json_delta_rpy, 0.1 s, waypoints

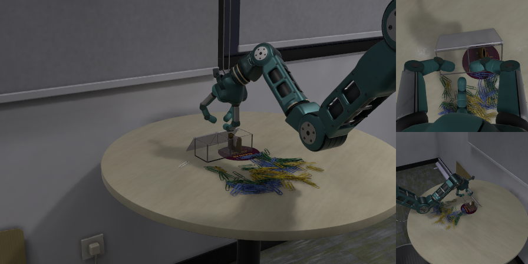R 638 38 97, 32 3 -95, -55 -81 -21, 31, tips 0 -24 137, 21 12 137, -21 12 137. Camera -437 793 524, 80 -50 -32, -53 -85 0

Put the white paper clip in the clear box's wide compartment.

{"arm": {"position": {"x": -7.8, "y": 63.5, "z": -3.9}, "rotation": {"roll": -3.1, "pitch": 0.0, "yaw": 16.4}, "thumb": {"thumb_x": 0.0, "thumb_y": -0.2, "thumb_z": 0.1}, "index": {"index_x": 0.2, "index_y": -0.1, "index_z": -0.1}, "middle": {"middle_x": -0.2, "middle_y": -0.1, "middle_z": -0.1}}}
